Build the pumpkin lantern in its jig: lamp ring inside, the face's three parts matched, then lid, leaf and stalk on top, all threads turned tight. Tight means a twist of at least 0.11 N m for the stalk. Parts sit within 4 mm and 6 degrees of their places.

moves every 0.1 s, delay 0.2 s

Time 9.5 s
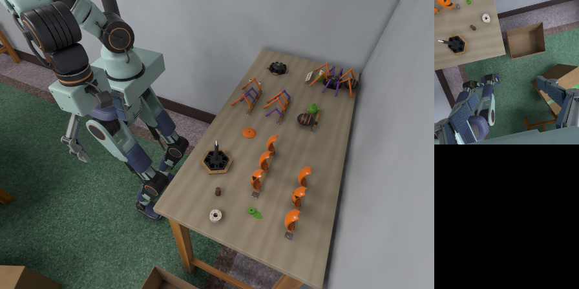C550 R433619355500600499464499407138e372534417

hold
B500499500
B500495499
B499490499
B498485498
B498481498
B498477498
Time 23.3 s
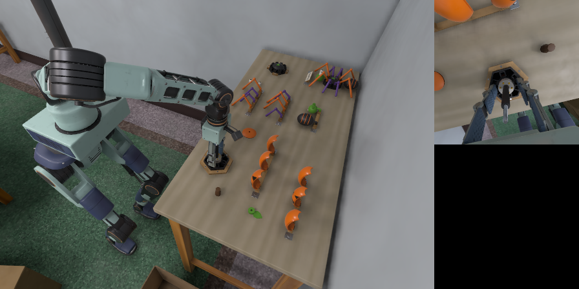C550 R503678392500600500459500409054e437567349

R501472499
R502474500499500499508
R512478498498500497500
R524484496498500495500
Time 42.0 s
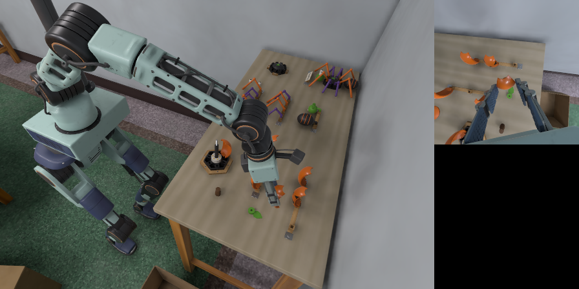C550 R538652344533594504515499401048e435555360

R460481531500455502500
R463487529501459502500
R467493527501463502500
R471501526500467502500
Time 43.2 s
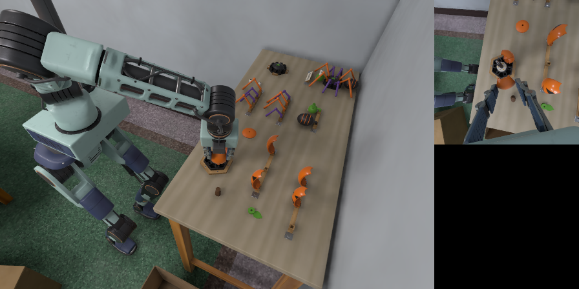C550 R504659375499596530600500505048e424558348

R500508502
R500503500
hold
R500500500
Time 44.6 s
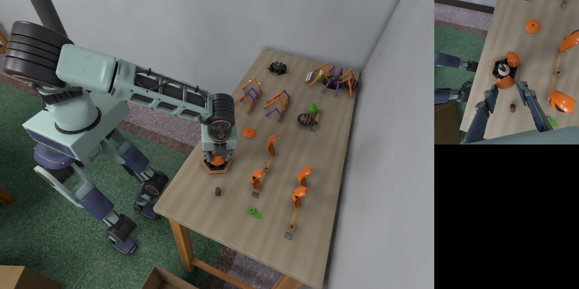C550 R504666379499596529599498510048e427560348

hold
R500500500
hold
R500501500
R500505500
R500508500
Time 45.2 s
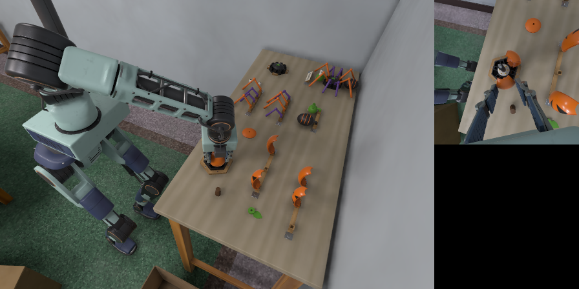C550 R504667379499596529599498510048e427560347

R500506500
hold
R500500500
hold
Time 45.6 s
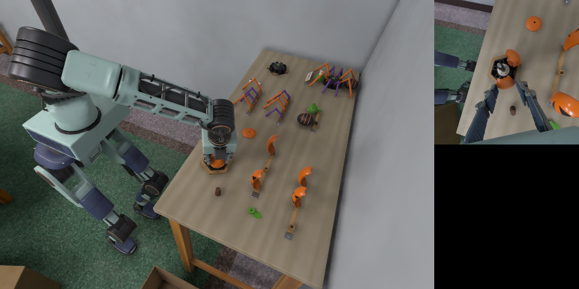C550 R504670379499596529599498510048e428561347

R500500500500501500514
hold
hold
hold
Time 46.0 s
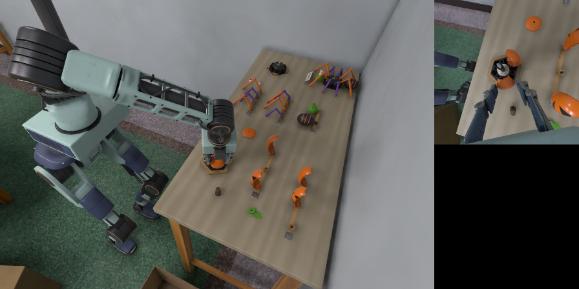C550 R504670379499596529600498509060e428561347

hold
hold
R501491497
R504483494500503500500
R514481490500512500500
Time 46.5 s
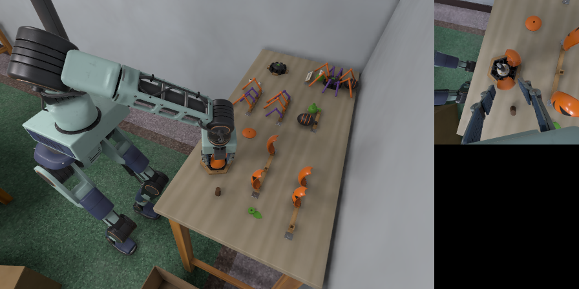C550 R504669379499596529600498509062e427561347

R525484487500523500500e501497504
R537487484501534500500
R543489481501542500500
R545489480501547499500
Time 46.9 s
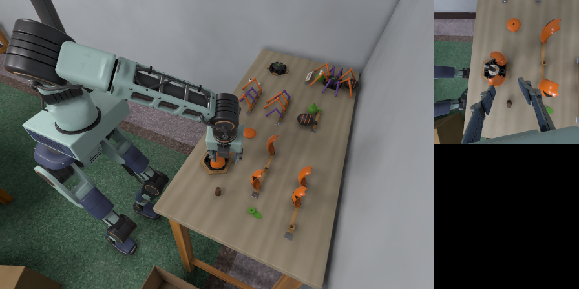C550 R514661373508595529597499477062e428559349

R543491481500549499500
R543492480500550499500
R544493480500550498500
R543495480500548498500
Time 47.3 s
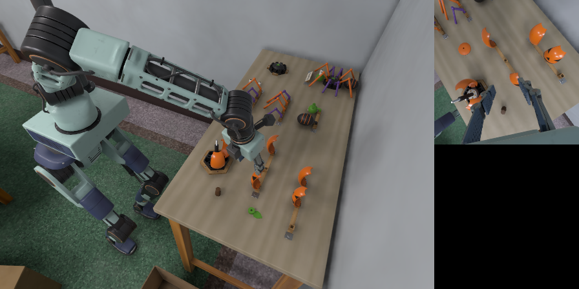C550 R534657365525595517558500418062e435556359

R544496479500548498500
R543501480499544498500
R539506482499539498500
R529511487499528499500
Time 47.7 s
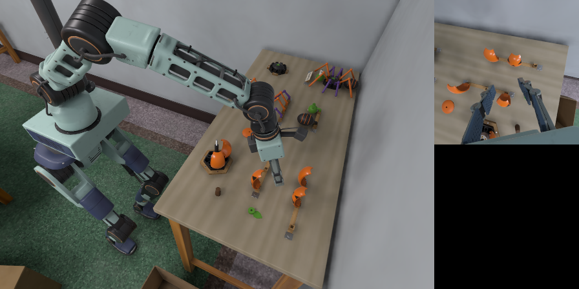C550 R553656357532595497491500400062e448560372

R518513491499518499500
R509512495499511499500
R504508498499505499500
hold
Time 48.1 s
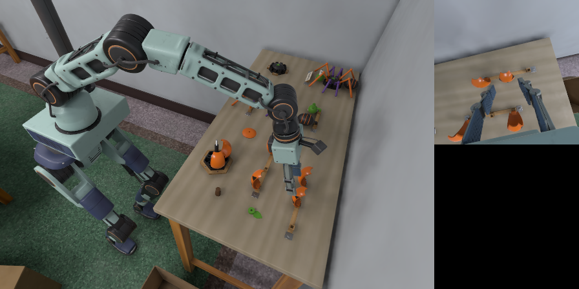C550 R562661353530594487460500408062e457570378

R500502499500500500500
R500501500
hold
hold
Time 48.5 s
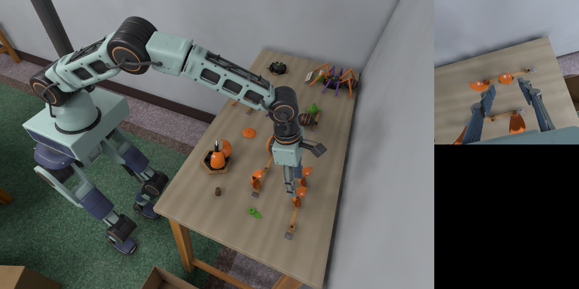C550 R562662353530594486459500409062e458570378

hold
R502509498
R505518497
R506520497
R505514498
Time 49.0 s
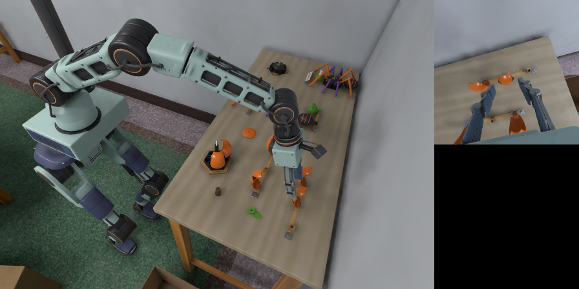C550 R563666352530594486459500409062e459573378

R503508499
R502505499
hold
hold
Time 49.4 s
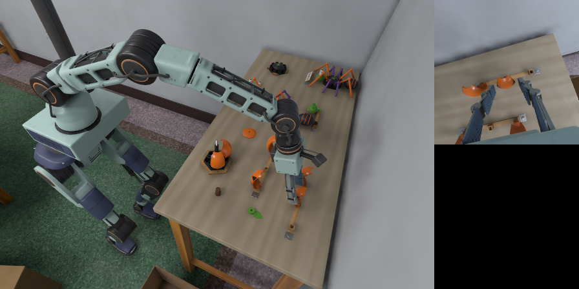C550 R565670352530594486459500409062e461577378

R499500500500500500482
hold
R500500500
hold
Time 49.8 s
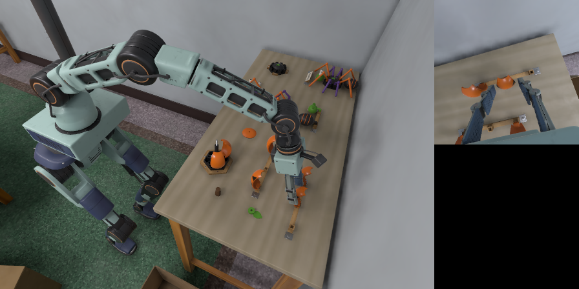C550 R564670351530594486459500409053e461577377

hold
hold
R500500500500500500494
hold
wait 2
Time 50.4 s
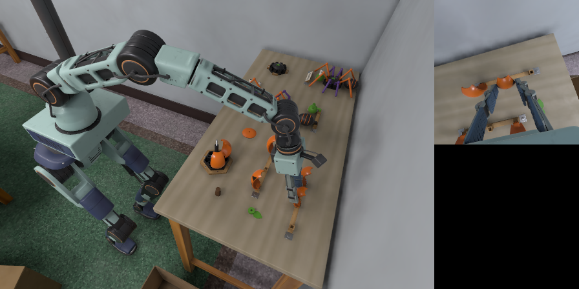C550 R564670351530594486459500409048e461577377

hold
R500488501
R498476502
R494472507
R489477514
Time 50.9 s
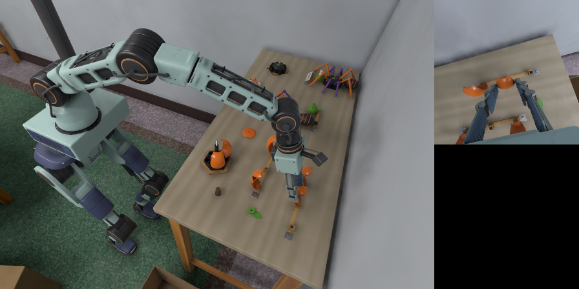C550 R564665352530594486459499409048e460574378

R481483525
R473488535e479464514
R465494545e476462519
R461498553501500502500
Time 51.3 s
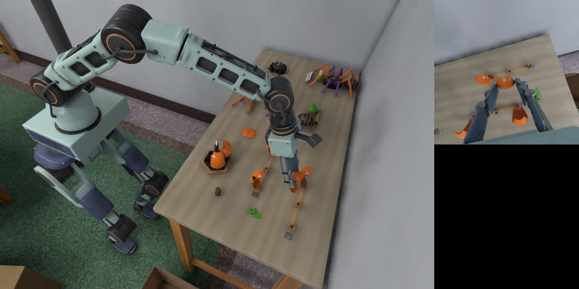C550 R556657362531594486459499409048e453561383

R459500555
R458501555
R457501556501500502500
R457501555
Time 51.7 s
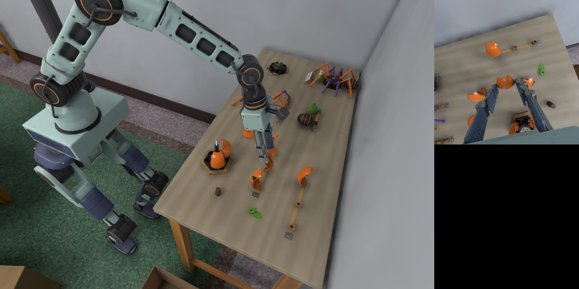C550 R538657385530594486460500409048e441546394

R458501555501501502500
R459501554501501502500
R462500545
R465501533
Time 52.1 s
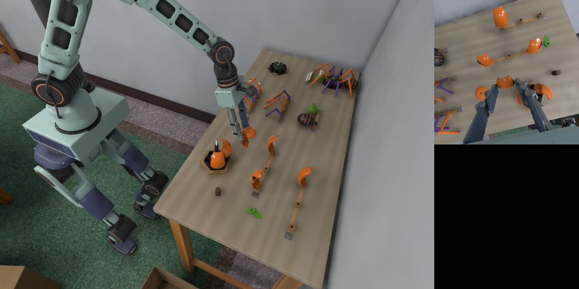C550 R520657408529595487459500409048e430537406

R468501516501500501500
R468501503
R465500486501500502500
R464500474
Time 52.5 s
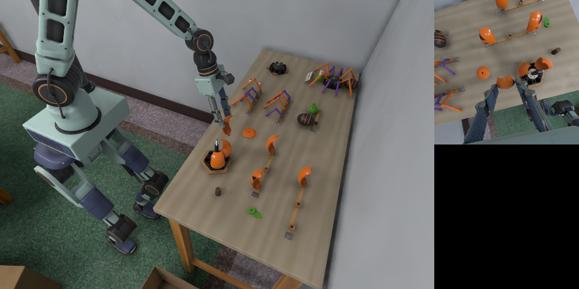C550 R505657416528595487459500409048e420533409

R464503467
R468506466
R480510475
R491512486
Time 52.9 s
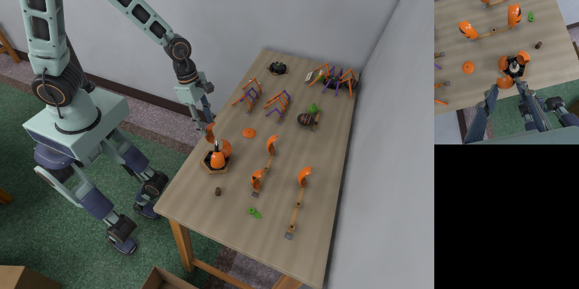C550 R490658403527595488459500409048e409529405

R498511493
R501507497
R502504500
hold
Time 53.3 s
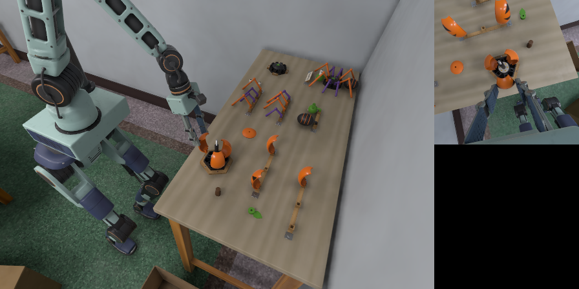C550 R488663399527596488459500409048e411529404

hold
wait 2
R503503498
R506506497499500501500
R506507497
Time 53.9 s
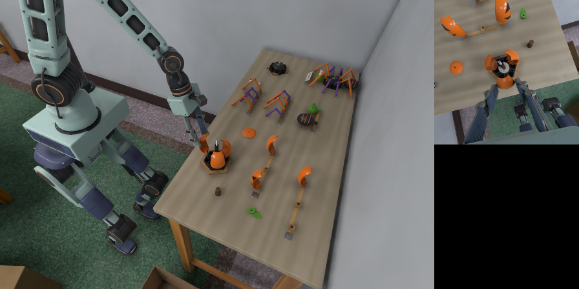C550 R488663399527596488459500409048e413530404

R504507498499500500500
R502506499
R501506500
R500504500
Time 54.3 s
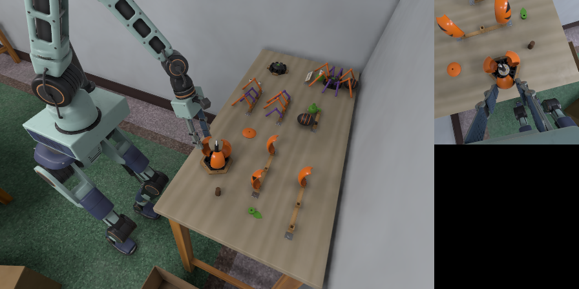C550 R490666398526596486459498409048e417531405

R500502500
hold
hold
R500504500
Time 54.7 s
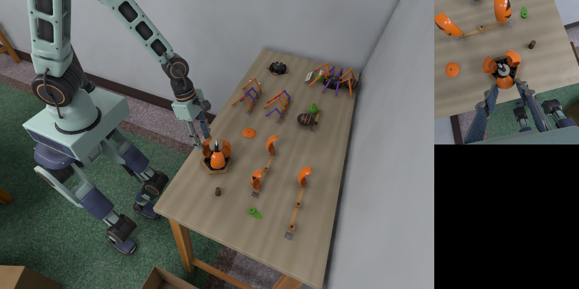C550 R490668398526596486459498409048e418531405

R500508500
R500507500
hold
hold
R500500500500500500514
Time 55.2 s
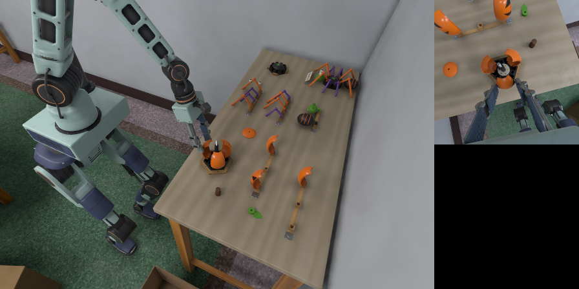C550 R490670398526596486459498409048e420532405

hold
hold
hold
hold
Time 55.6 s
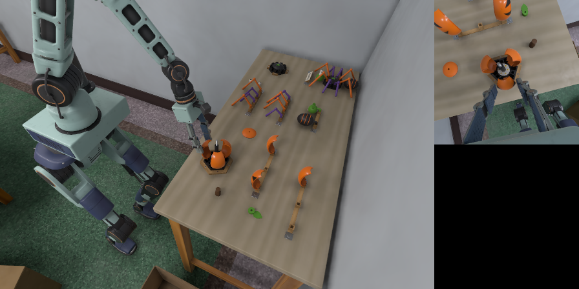C550 R490670398526596486459498409062e420532405

hold
R498489501
R496478502
R499470500
R505468495
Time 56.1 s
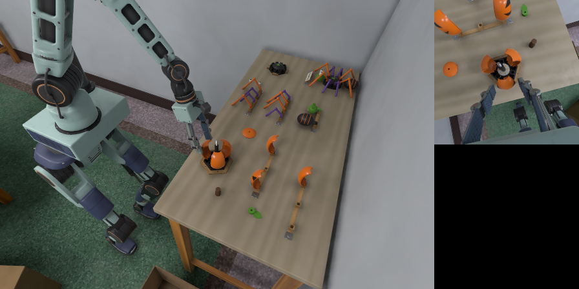C550 R490667398526596486459498409062e415530405

R513472489500500499500
R519479484
R528487478500500499500
R535495472
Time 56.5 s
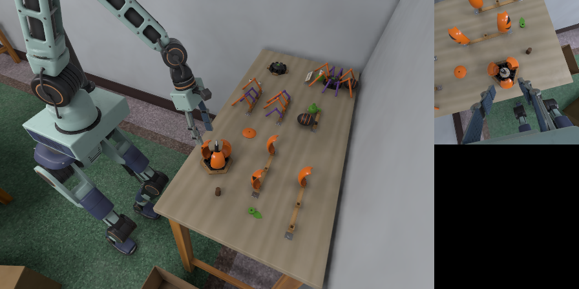C550 R493654395527595486459499409062e409528403

R542504466500500499500
R548510462500500498500
R548515462e540522476
R545516464499500498500e537524476
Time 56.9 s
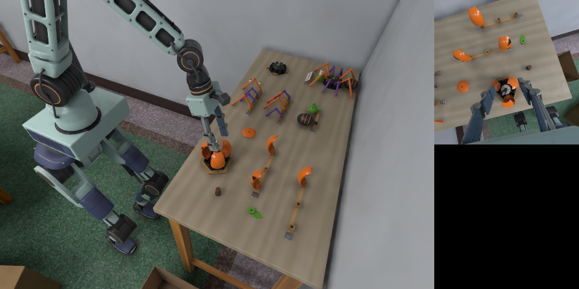C550 R510653383528595487459499409062e423534397

R535515472
R523513483
R511509492500499498500
R505506497
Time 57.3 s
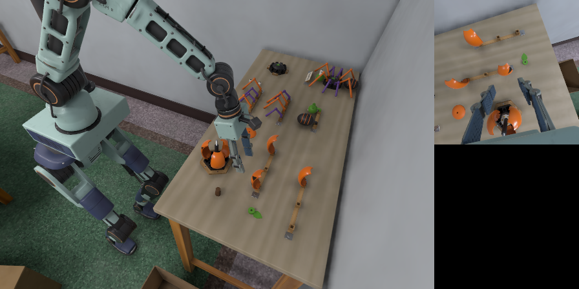C550 R527660370529595487459500409062e436543389

R502503500
hold
R500501500
hold
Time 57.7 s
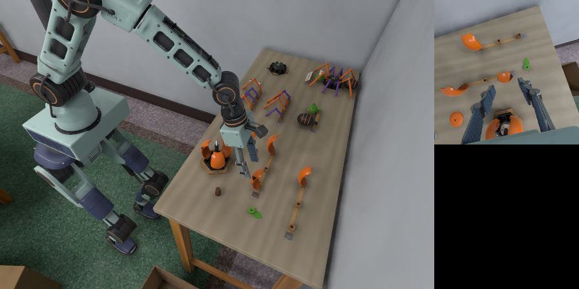C550 R529662368530594487460501408062e437544388

R500500500
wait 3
R503509499499501500500
R505517498499501499500
R506518498
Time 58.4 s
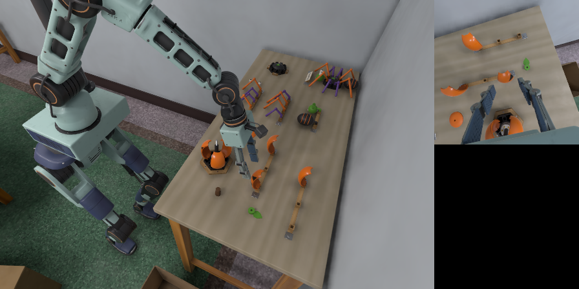C550 R530663368531594487460500409062e438545388

R504512497
R503507498
R502504499
hold
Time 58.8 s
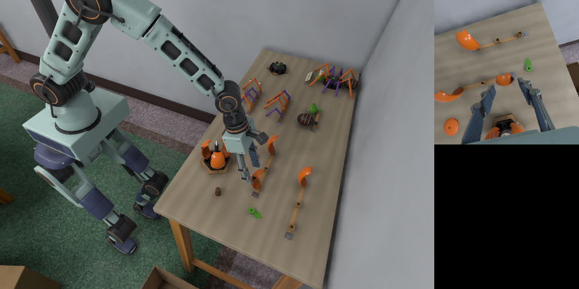C550 R532669367531594486459500409062e442548387

hold
R499500501500500500482
hold
R500500500
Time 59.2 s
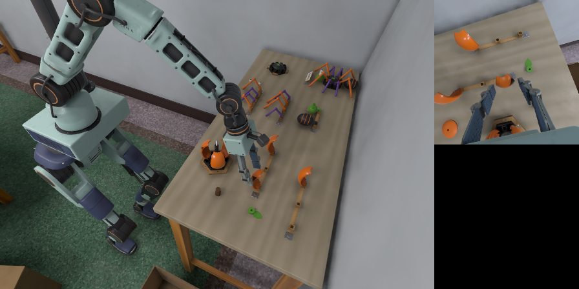C550 R532670367531594486459500409061e442548387

hold
hold
R500500500500500500494
hold
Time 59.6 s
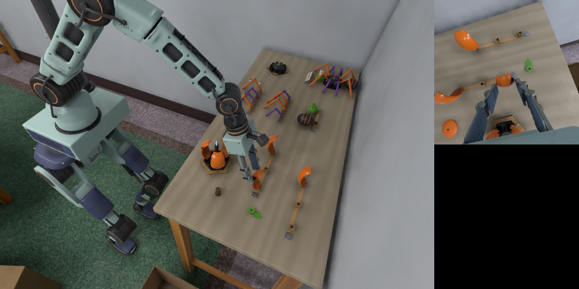C550 R532670367531594486459500409047e442548387

hold
R500491501
R499481504500501500500
R496478514500505500500
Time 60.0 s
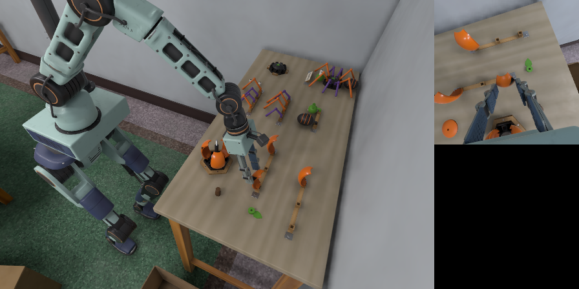C550 R532669367531594486459500409047e442548388

R494482527500510500500
R491484544500516501500
R488483558500522501500
R486484563500526501500
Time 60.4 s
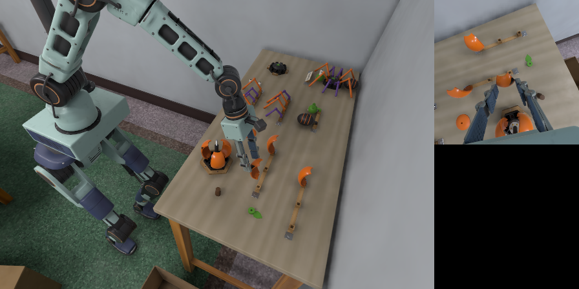C550 R529660379529594482446501416047e437543398

R485486563500528501500
R482488558501528501500
R479488551501526501500
R476489537501521500500
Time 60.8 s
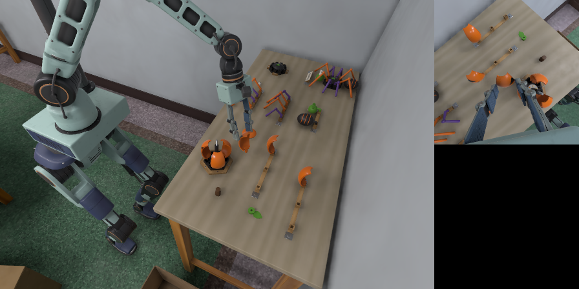C550 R522654405518594473418500443047e434541417

R473492523501517500500
R469496509501515501500
R469501498501514501500
R474513491501513500500
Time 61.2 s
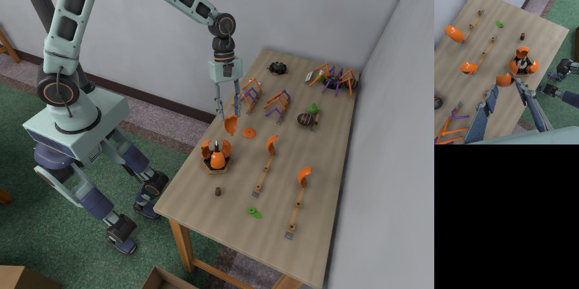C550 R509650416510595469405500468047e428538423

R481524489500512500500
R490527490500510501500
R497524492500508501500
R499517494
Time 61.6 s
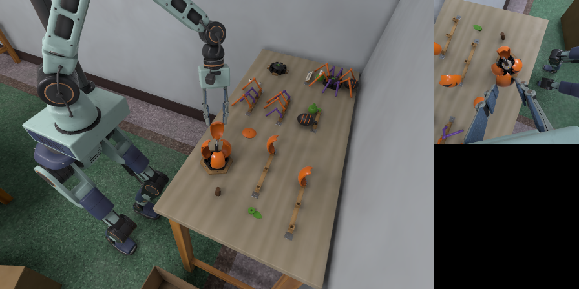C550 R501658412505595468401500486047e428539423

R500509497
R500503499
R500501499
hold
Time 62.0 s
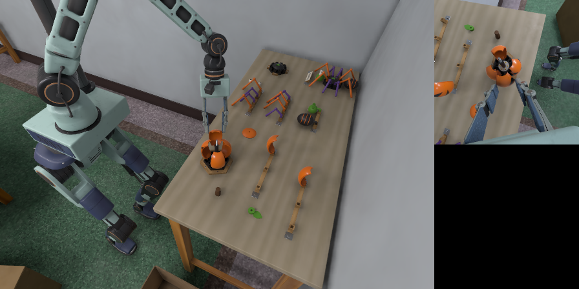C550 R501663410503595468401500489047e431541424

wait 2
R500503497
R500506493
R500507493
R500506495
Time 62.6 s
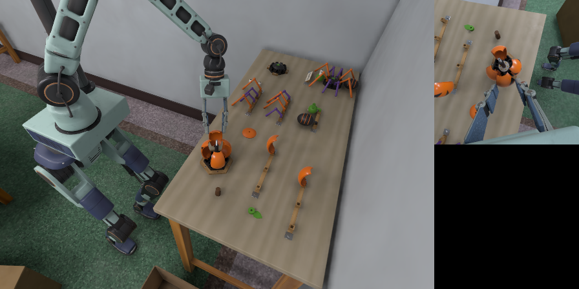C550 R501664409503595468401499489047e432541424

R500506498
R500507499
hold
hold
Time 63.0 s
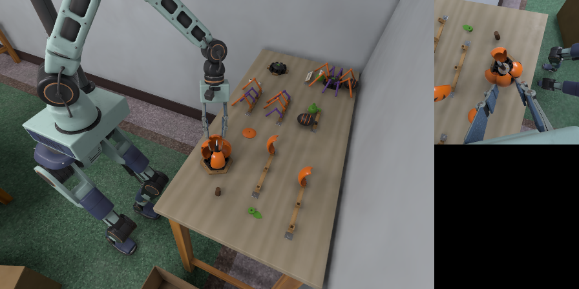C550 R501667408503595468401499489047e433542424

hold
R500504500
R500508500
R500507500
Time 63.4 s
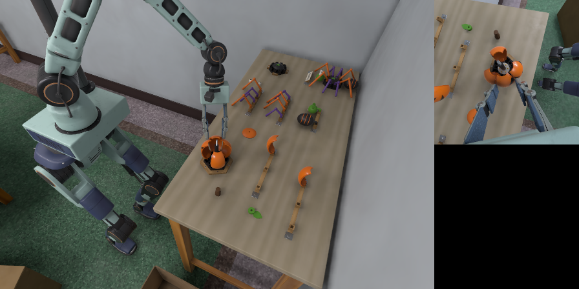C550 R501668408503595468401500489047e434542424

hold
hold
hold
R500500500500500500514
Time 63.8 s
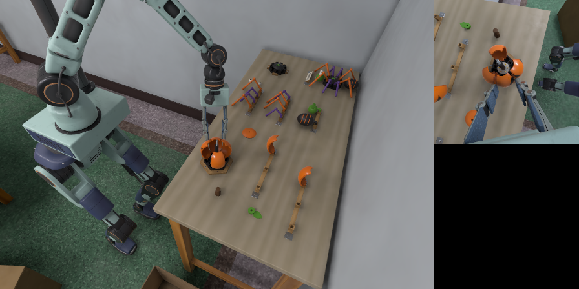C550 R501670408503595468401500489047e435543425

hold
hold
hold
hold
hold
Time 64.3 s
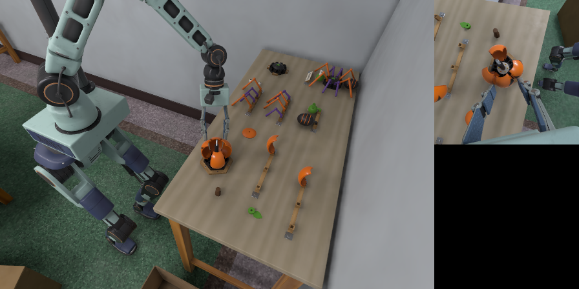C550 R501670408503595468401500489061e435543425

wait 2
R500491503
R503482505500498500500
R513480504500492500500
R526483501500485500500
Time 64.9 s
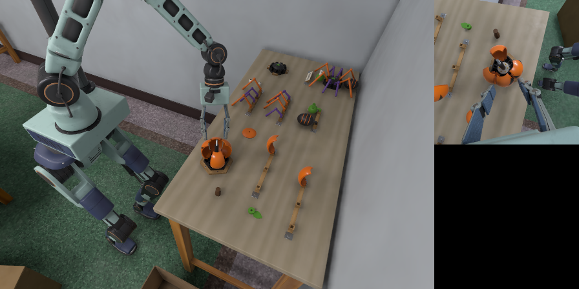C550 R501666409503595468401500488061e433542424

R542484498499474500500
R555483497499464500500
R561486497499459500500
R561491497500459499500
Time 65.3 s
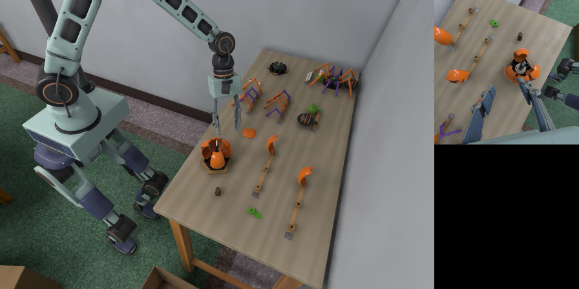C550 R518659409514595471412499453061e436543420

R554498497500464498500
R543505496500472499500
R530510497500480499500
R519514497500487499500
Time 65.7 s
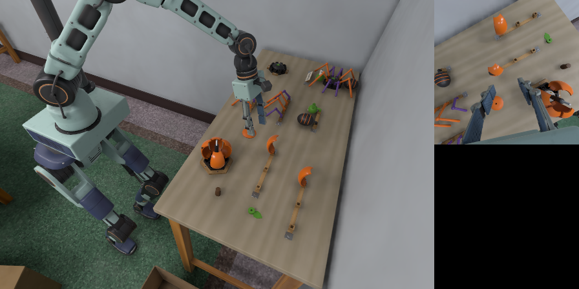C550 R541657408527595482447499415061e445549411

R509511499500493499500
R504507499500497499500
hold
R500502500
